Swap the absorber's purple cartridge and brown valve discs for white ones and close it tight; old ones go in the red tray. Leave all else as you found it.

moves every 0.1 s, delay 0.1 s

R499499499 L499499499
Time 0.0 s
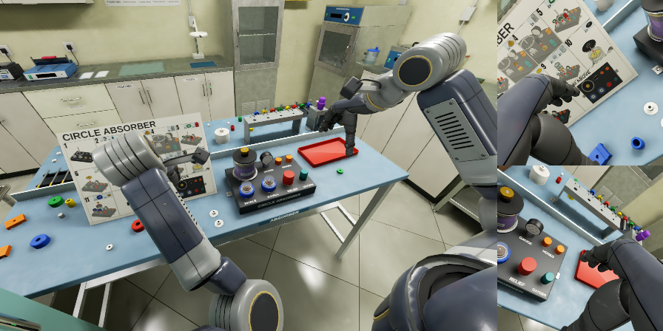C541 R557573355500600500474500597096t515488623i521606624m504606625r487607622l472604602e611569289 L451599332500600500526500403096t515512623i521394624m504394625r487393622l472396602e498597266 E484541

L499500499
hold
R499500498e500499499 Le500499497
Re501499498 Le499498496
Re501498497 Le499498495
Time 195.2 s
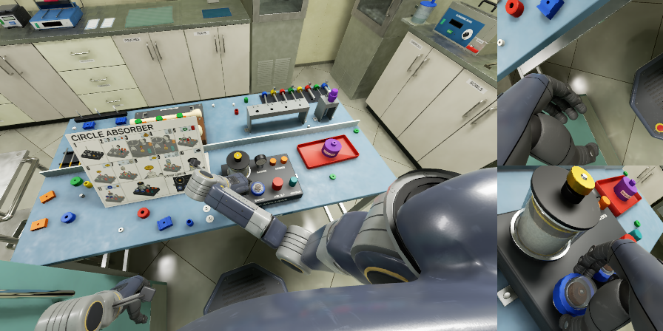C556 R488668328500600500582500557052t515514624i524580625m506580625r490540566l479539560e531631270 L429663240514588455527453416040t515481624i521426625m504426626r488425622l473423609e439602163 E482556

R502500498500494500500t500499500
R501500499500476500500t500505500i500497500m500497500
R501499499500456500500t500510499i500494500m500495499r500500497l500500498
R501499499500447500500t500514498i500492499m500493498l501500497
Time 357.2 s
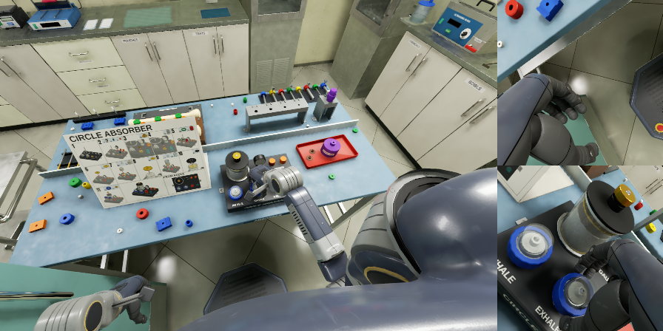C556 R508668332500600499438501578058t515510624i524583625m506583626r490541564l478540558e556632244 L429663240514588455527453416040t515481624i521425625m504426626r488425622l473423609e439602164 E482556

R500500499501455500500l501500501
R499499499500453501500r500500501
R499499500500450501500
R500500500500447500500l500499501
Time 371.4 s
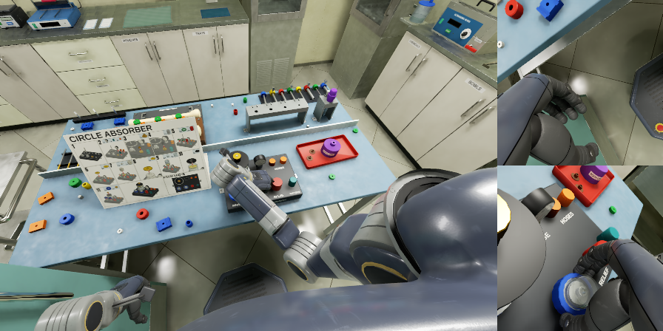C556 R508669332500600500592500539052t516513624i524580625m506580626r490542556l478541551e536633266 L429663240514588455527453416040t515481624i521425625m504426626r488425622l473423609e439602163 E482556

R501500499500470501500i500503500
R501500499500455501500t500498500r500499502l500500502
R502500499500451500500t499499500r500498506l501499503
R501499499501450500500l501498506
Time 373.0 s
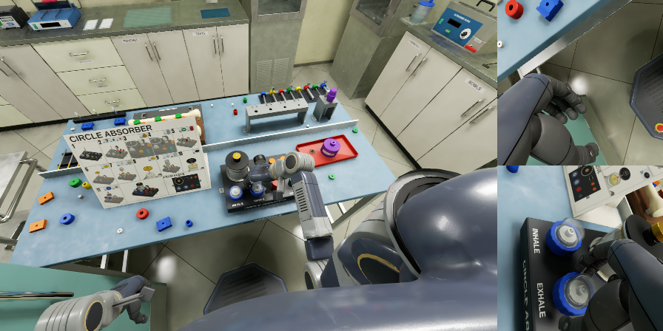C556 R508669332500600500402500521058t515510624i524583625m506584626r490540566l479539559e540634259 L429663240514588455527453416040t515481624i521425625m504426626r488425622l473423609e439602164 E482556

R500500499500450500500
R500499500500450500500
R501499500500462500500t500505500i500495500m500495500
R502499499500483499500
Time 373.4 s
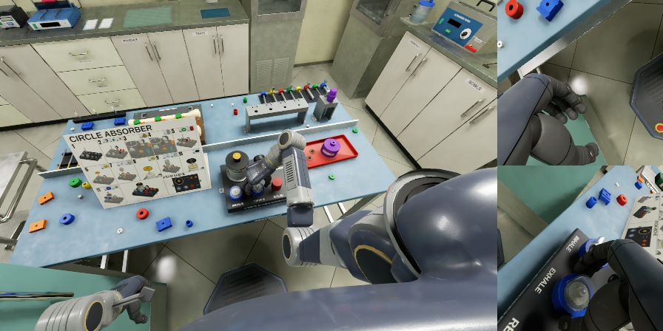C556 R508669332499600500413499450058t515510624i524583625m506584626r490540566l479539559e533630276 L429663240514588455527453416040t515481624i521425625m504426626r488425622l473423609e439602163 E482556

Rt500505500i500495500m500495500
R501500498t500504500i499500500m500494500
Rt500503500i500499500m500498499
Rt501508499i500496500m500497499r500500498l500500499
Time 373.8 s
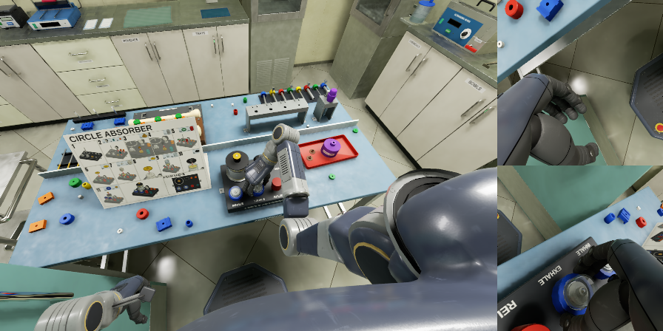C556 R508669332500600500418500443051t515514625i523580625m506578626r490540566l479539559e533630277 L429663240514588455527453416040t515481624i521425625m504426626r488425622l473423609e439602164 E482556

Rt502514498i500494499m500495498r500500497l500500497
R501500499500512500500t501512499
R500500499501534500500i499494500m500494499r500500497l501500497
R500500499501549500500t501510499r500500497
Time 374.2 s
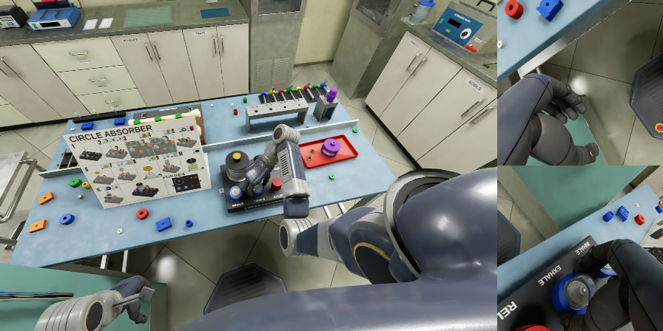C556 R508669331501600499410500456049t515515624i524579625m506578625r490540563l479539557e534632271 L429663240514588455527453416040t515481624i521425625m504426626r488425622l473423609e439602163 E482556

R501500499500554500500i499495500r500500497l501501498
R501500499500554500500m500495499r500500497l500500498
R501500500501553500500t502510499l500500498
R501500500501551500500t502509499r500501497l500500498
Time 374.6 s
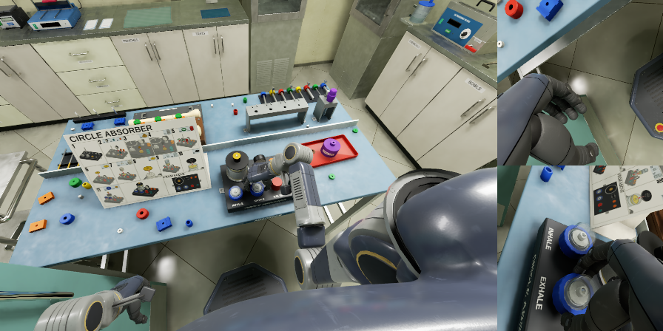C556 R508669332501600499405501533049t514515624i524579626m506578625r491540559l479540554e546634251 L429663240514588455527453416040t515481624i521425625m504426626r488425622l473423609e439602164 E482556

R501500499501548500500l500501498
R501501499501546500500e517495476
R501501499501545500500r499501499l500501499e503496483
R501500499500545500500e496498491
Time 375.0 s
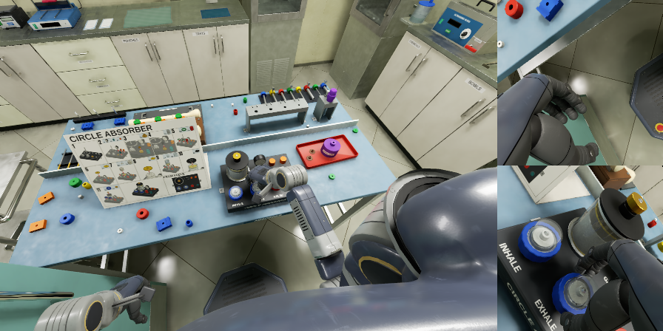C556 R508669332500600499450501587049t515515624i524579626m506579625r491541557l479541552e554632241 L429663240514588455527453416040t515481624i521425625m504426626r488425622l473423609e439602164 E482556

R500500500500534500500
R501500500501516500500r500502499l500501500
hold
hold
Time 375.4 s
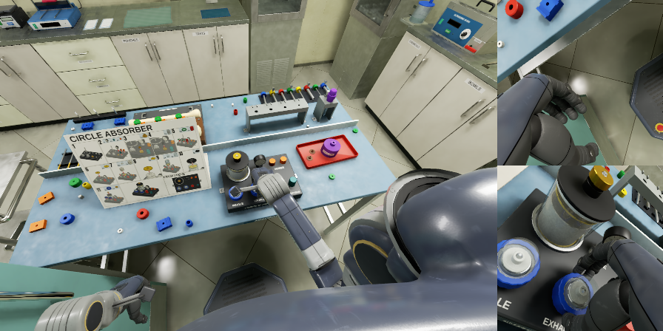C556 R508669332500600500486500599049t513515624i524579626m506579625r490543556l478542551e554632240 L429663240514588455527453416040t515481624i521425625m504426626r488425622l473423609e439602164 E482556

R500500500500503500500t505509499
R500500500499515500500t505515498i499492499m500492499r500500501
R500500499500528500500t506522496i498489498m500489498
R500500499500534500500
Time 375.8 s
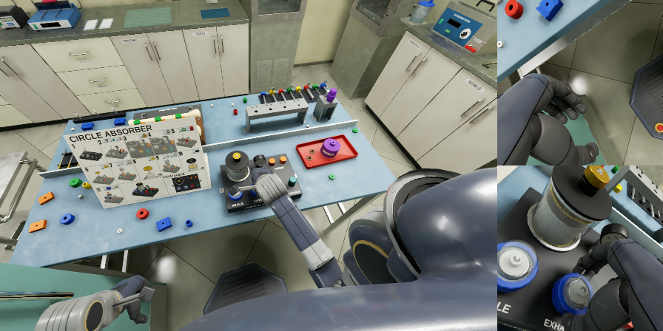C556 R508669332500600499501501600048t513515624i524578626m507578625r490543556l478542551e552633243 L429663240514588455527453416040t515481624i521425625m504426626r488425622l473423609e439602164 E482556

R501499500500533500500t507523496i498488498m499488497r500500499
R501499500500521500500
Rt510523496
R501499500500502500500
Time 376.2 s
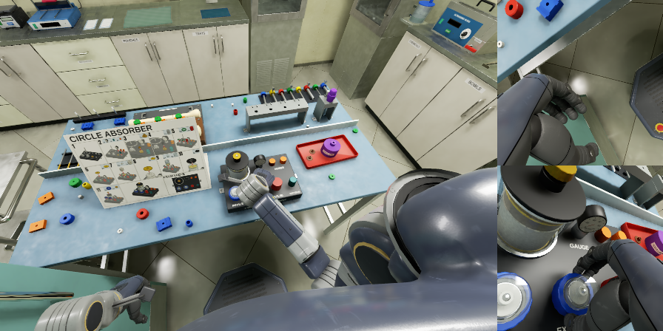C556 R508669332500600500537500593047t510516624i524577625m507578625r490543556l478542551e551634249 L429663240514588455527453416040t515481624i521425625m504426626r488425622l473423609e439602164 E482556

Rt513523496m499487497
hold
Rt514524495
hold
R499499500
